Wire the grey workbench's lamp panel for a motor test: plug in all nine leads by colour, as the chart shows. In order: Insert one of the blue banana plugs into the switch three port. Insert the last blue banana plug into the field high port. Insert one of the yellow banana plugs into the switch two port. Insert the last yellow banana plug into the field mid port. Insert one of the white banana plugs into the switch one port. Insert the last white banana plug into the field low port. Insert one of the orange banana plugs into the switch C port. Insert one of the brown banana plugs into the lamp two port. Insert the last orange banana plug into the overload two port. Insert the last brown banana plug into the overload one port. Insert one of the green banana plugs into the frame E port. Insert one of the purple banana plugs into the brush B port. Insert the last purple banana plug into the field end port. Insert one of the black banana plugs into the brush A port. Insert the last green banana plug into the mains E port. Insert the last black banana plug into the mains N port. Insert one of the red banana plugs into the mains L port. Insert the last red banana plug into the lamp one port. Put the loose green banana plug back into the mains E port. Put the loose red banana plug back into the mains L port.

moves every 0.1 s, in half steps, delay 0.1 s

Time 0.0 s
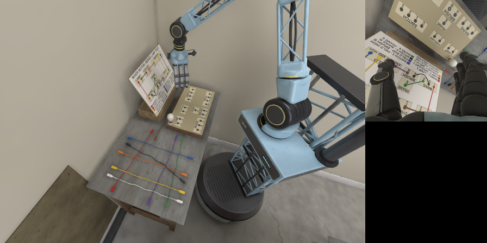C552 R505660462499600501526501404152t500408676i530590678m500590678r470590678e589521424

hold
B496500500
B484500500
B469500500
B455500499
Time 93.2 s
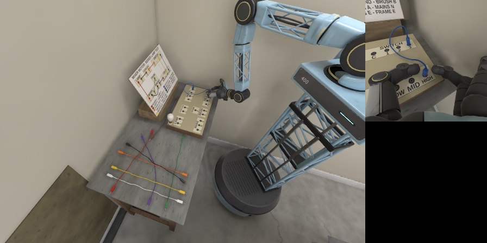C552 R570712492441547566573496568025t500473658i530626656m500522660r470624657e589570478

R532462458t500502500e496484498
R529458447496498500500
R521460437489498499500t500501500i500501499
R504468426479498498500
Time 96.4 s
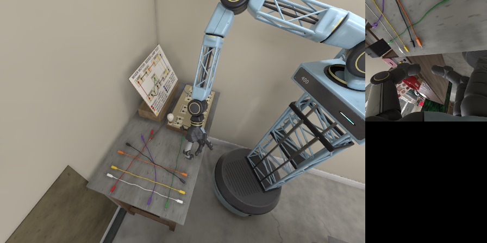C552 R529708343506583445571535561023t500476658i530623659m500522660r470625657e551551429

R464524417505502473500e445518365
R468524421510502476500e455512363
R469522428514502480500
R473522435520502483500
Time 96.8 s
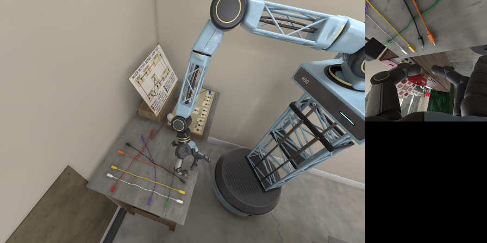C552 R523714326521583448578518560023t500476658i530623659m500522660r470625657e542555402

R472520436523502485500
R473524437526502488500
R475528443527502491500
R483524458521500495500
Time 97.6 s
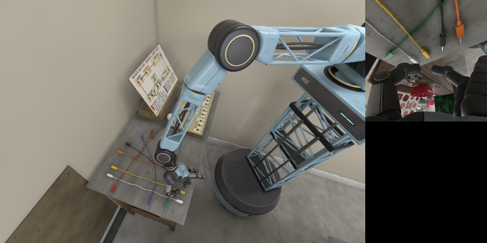C552 R516722309531590469580494560023t500476658i530623659m500522660r470625657e541559363

hold
hold
R500510500
R500524500500504500500
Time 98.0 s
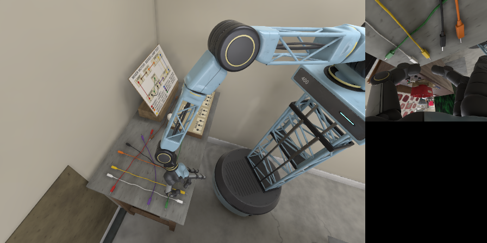C552 R516722309530590469580494560023t500476658i530623659m500522660r470625657e541559363

R502540501500506500500
R500546500500508500500
R503542499500506500500
R500532500e500532509
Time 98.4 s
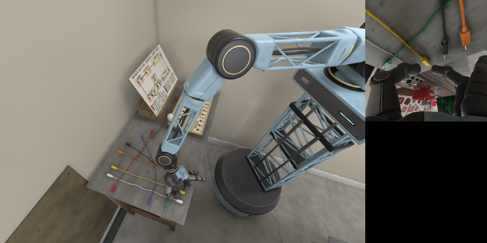C552 R516731309529590467582494556023t500476658i530623659m500522660r470625657e541567362

R500522500e500524509
R499514502e501512503
Ri500502498
R502506501i500502498
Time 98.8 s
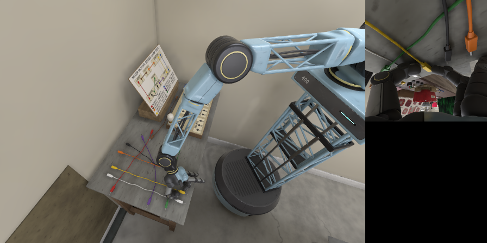C552 R516733309529590467582494556022t500477657i530624658m500522660r470625657e541569363

Ri500502498
Ri500503497
hold
Rt500499502
Rt500498502i500505494
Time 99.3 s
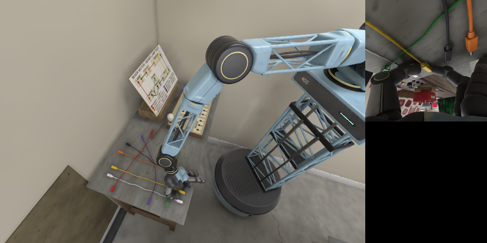C552 R516733309529590467582494556022t500477657i530624658m500522660r470625657e541569363

Ri500503497
Rt500500501i500501498m500498500
Rt500504501i500500499m500495500
hold
Ri500501499m500495500
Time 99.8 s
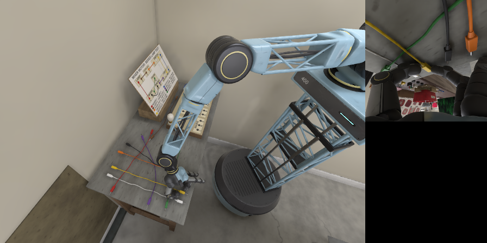C552 R516733309529590467583494556018t500478657i530623658m500519660r470625657e541569363

R502508501t500503501m500495500
Rt500503501m500495500
Rt500498500m500499499
Rt500501499i500499500m500495497r500497503
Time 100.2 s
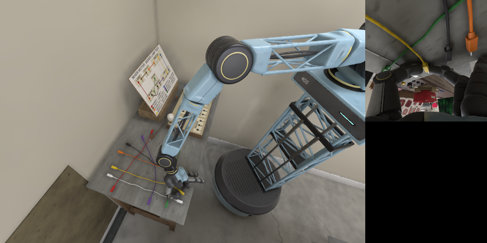C552 R515733309529590468583494556011t500481658i530623658m500515661r470625657e541569363

Rt500504497i500496503m500491494r500493506
R504506502t500506497i500492507m500488493r500493506
Ri500490508m500491495r500492506
Rt500507498i500489509m500490496r500492506
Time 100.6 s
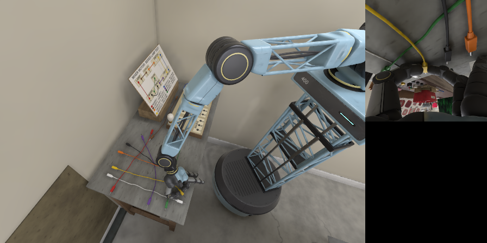C552 R516734309530590469582492556007t500482656i530621660m500512658r470618662e541570362

Ri500490508r500492506
Rt500507498i500491507r500492505
Rt500508497i500490508m500489495r500492505
Ri500489508r500492505
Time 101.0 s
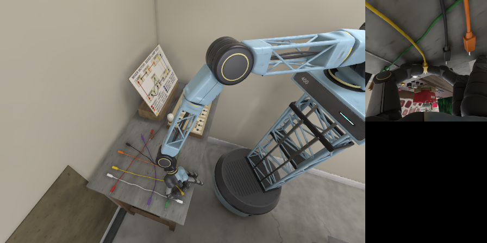C552 R516733309530590469582492556007t500482657i530620661m500512659r470609669e541569361

R501506498i500489509m500488494r500492505
Ri500490507r500492504
hold
Ri500489508
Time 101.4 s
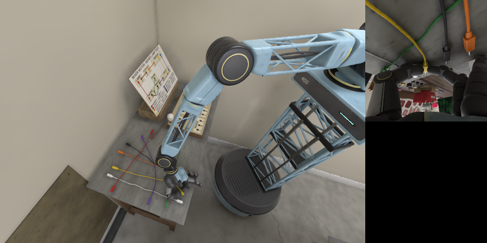C552 R516733309530590469582491556006t500483657i530618663m500512659r470599675e541569361

Rr500496501
R500502496
R501494498
R501480498
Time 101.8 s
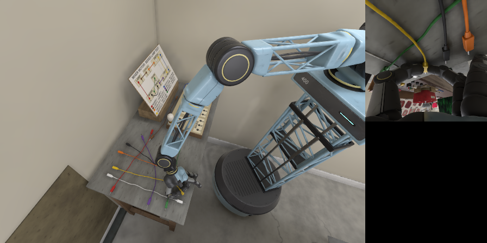C552 R516733309531590470582491556006t500483657i530615665m500512659r470594676e541568361

R501466498
R499456497
R500456500t500505498m500492496
R500470500t500503499m500495498r500500501
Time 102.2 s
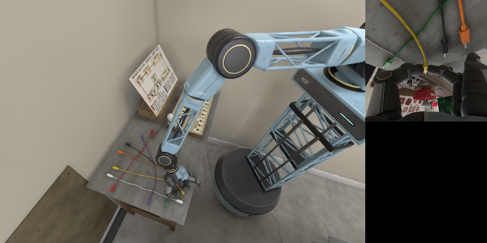C552 R516726309529590468582494556006t500483657i530604673m500512659r470594676e541560363

hold
hold
hold
hold
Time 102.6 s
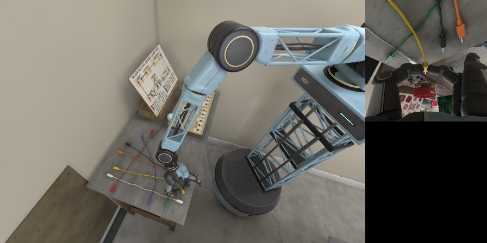C552 R516723309529590467583494556007t500482657i530604673m500513660r470594677e541559363

hold
R492492503499502502500
R481480506500502504500
R465462511499502511500
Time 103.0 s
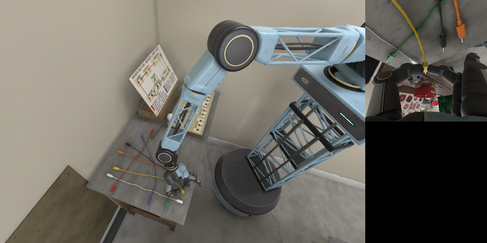C552 R514722309527590467583495555007t500482657i530604673m500513660r470594677e541557364

R451448513501500516500
R433428518501502521500e505432521
R420414520501504525500e509420522
R411404525501504530500e512416526
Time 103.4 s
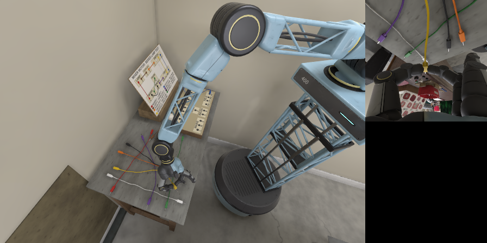C552 R501708312514593466584507554007t500482657i530604673m500513660r470594677e542544368

R410402524503504530500e516418522
R408402523503504530500e518422518
R408402523503504530500
R407402525503504530500
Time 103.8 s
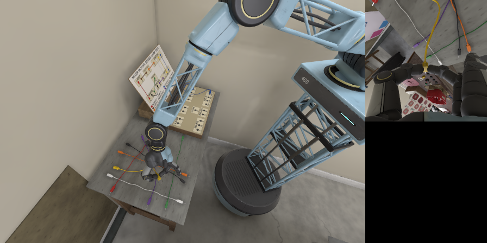C552 R482688316493594467582524552007t500482657i530604673m500513660r470594677e545528372

R407402525502504532500
R408402523502504532500r500500499
R409402526503506533500t500504498m500494497
R409402526503506533500
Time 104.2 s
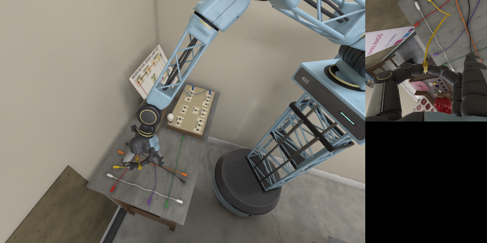C552 R462668321471590468576542550007t500482657i530604673m500513660r470593677e549516374

R411402525503506533500
R418402530504506531500t500503498m500495497
R431400535504506531500t500504498m500494497
R459406542506506528500t500505497m500492496
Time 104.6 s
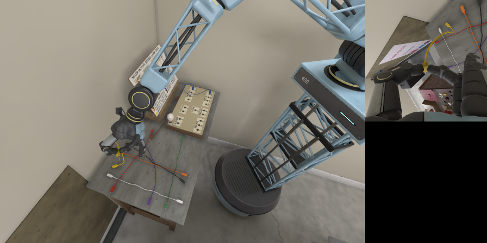C552 R444647326451582472567556549007t500483657i530604673m500513660r470594676e553507376

R490414551508504524500t500506497m500491495
R528428559509504518500m500490494
R561444565510504512500m500492496
R591462564512504504500t500504498m500494497
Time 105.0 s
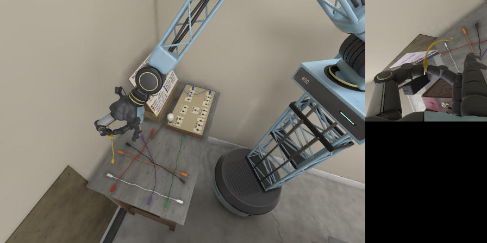C552 R448632338440577478560562550005t500483657i530604673m500511659r470594676e562493382

R609476564513502500500t500505497m500493496e559424503
R620486560512502499500t500506496m500491495e561428499
R622488560513502497500t500507496m500490494e560434497
R623490562513504497500m500489494e559438494
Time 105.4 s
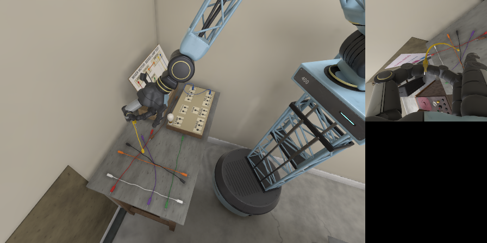C552 R470628351439577485560559554005t500483657i530604673m500511659r470594676e574478384

R623490562514504498500t500509496m500488494e558442491
R624490560514504498500e558446487
R623490562515504496500
R621490561515506496500
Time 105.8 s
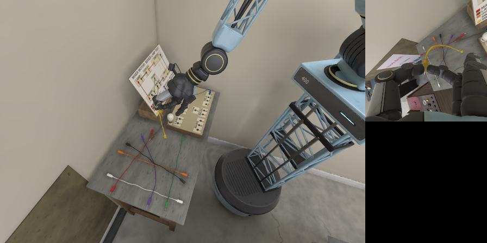C552 R495625365438578493561553558004t500484658i530604673m500512660r470594676e586467383

R620492565515508496500
R614494571514508498500
R605496580514510498500
R591502595515514496500e529482492
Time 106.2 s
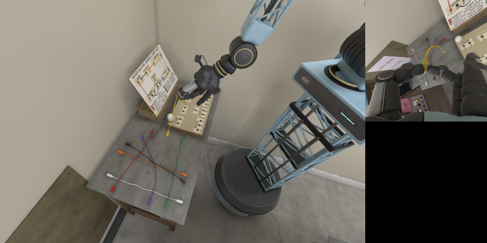C552 R518623380438578504565548560004t500484658i530604673m500512660r470594676e597459383

R576508603517518497500
R563516610519520498500
R552524618519520498500
R546536622521520495500
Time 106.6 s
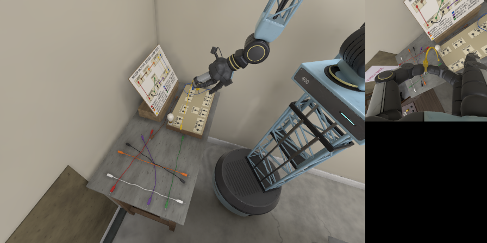C552 R531626403440577521572541557004t500484658i530604673m500512660r470594676e597459385

R543550618520520492500
R540564608521518490500
R539576600522516488500
R533586595522514488500e399590500
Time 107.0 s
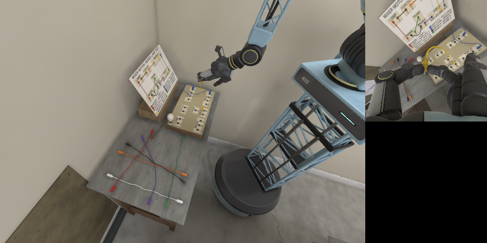C552 R539637426447576538580529553004t500484658i530604673m500512660r470594676e583470389

R526590591522512488500e398602502
R512594591523510489500e409610539
R504598594523510489500e426614588
R494598596524508492500e435618597
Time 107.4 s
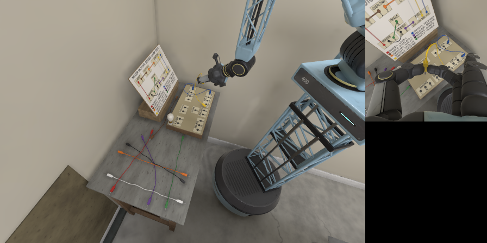C552 R542656445456573553585515550004t500484658i530604673m500512660r470594676e566491397

R488596595523506494500e436624564
R484592588524504497500
R484590586524504497500
R484588590524504497500e458628539
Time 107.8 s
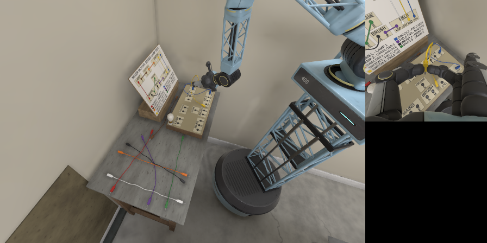C552 R538674464460564565587505549004t500484658i530604673m500512660r470594676e553515407

R483588592525504499500e468628549
R484590590525504499500e472634537
R484592586526502497500
R484588577525500499500
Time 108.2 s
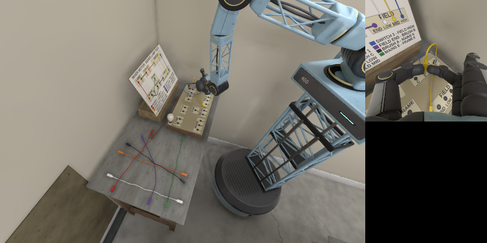C552 R534691482462552577588495547004t500484658i530604673m500512660r470594676e547542414

R488580563521498499500
R493568546516500499500
R495552524511500501500
R495538509
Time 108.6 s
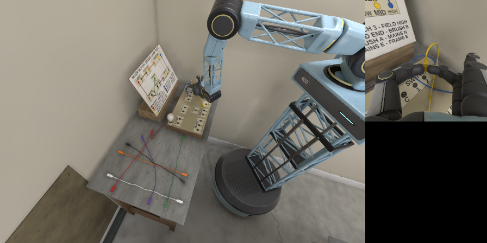C552 R532705493462543582588490546004t500484658i530604673m500512660r470594676e545562415

R496524503t500507495m500489494
R497514501t500505497m500493497r500500501
Rt500504497m500495497
R501502498
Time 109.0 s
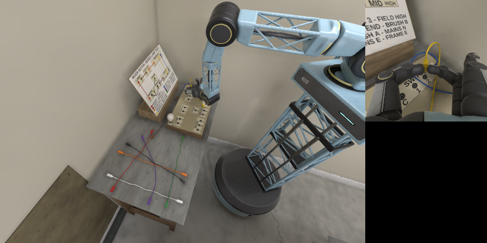C552 R532709493462542582588490546005t500484658i530604673m500512660r470595676e545566416

hold
hold
R500494500
R500486500498500499500
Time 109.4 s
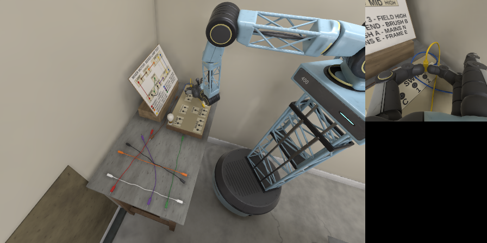C552 R532708493462542582588490546005t500484657i530604673m500512660r470594677e545566416

R499472497492502498500
R499462493484504496500e504428504
R496450489471506495500m500493497r500500499e505396491
R498446481459510493500t500505497m500492496e509374482
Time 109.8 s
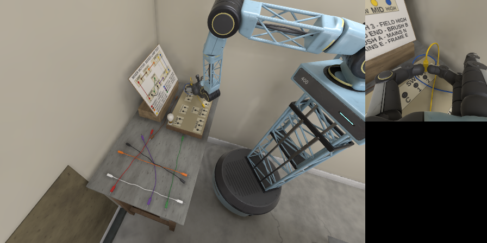C552 R532702492465552578589492545005t500484657i530604673m500512660r470594677e546553416

R496452473448512492500m500491496e526360506
R497468465445512490500t500507496m500489494r500501500e545370543
R497486462445512490500m500488493e553396563
R494502459444510492500t500508495m500487492e552426569
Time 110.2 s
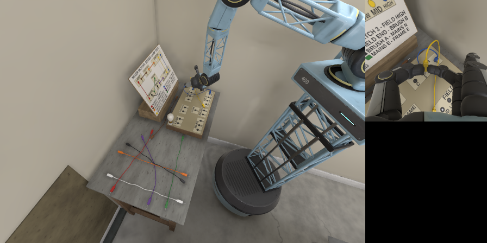C552 R532695485475578558592501539004t500484657i530604673m500512661r470595676e553528421

R494518454444508492500t500509495m500486492e549454572
R494526454445508490500e548476578
R494530454444508487500e543496575
R493532452440508485500e534514566
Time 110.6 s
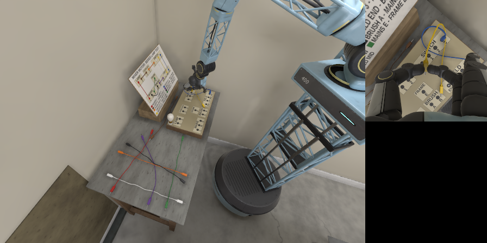C552 R531701475485595527595506531004t500485658i530604673m500512661r470595676e561523434

R492536449439506483500
R495540453445506477500e511554548
R494540459452504476500e501568538
R497542467460504473500e489580521
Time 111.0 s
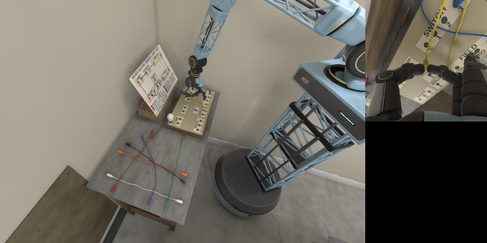C552 R530708464501600491597501525004t500485658i530604673m500512661r470595676e562532443

R498542477472502479500
R499544484484500487500
R501538494492500494500t500508495
R501532498t500505497m500490495r500499500
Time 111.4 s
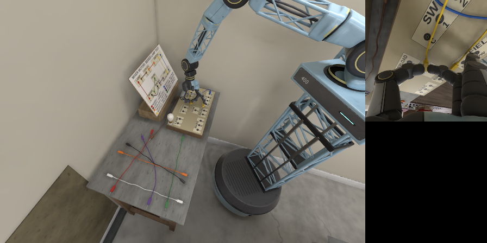C552 R531717460512597478597493524004t500485658i530604673m500512661r470595676e560545444

R500524500t500504498m500493497
R501516498m500492496
R500510500m500491495
Rt500505497m500490494r500501500
